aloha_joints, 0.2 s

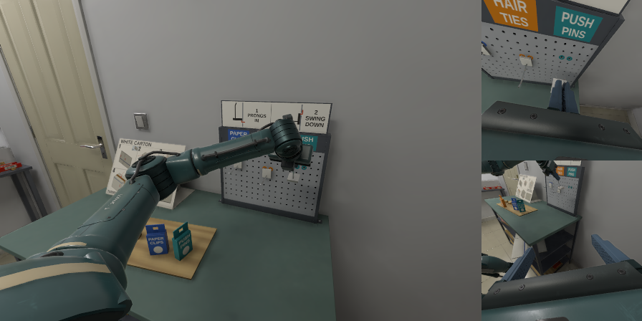R joints -4 47 32 119 -66 78 -60, 388 -293 250, 44 85 -28, 89 -38 26, 110. L joints 90 48 -74 94 45 -77 59, 649 292 302, 78 20 -60, 25 -97 0, 3. Torso joints 402. Base. Head 39 21. Camera 101 59 529, 72 59 -36, 64 -77 0
[1.575, 0.832, -1.296, 1.635, 0.793, -1.352, 1.029, 0.03, -0.070, 0.819, 0.566, 2.075, -1.147, 1.369, -1.046, 1.00, 0.402, 0.000, 0.000, 0.000, 0.688, 0.364]

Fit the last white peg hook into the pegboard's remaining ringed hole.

[1.575, 0.831, -1.296, 1.634, 0.792, -1.352, 1.029, 0.00, -0.070, 0.819, 0.565, 2.074, -1.147, 1.369, -1.046, 1.00, 0.402, 0.002, -0.004, 0.005, 0.688, 0.364]
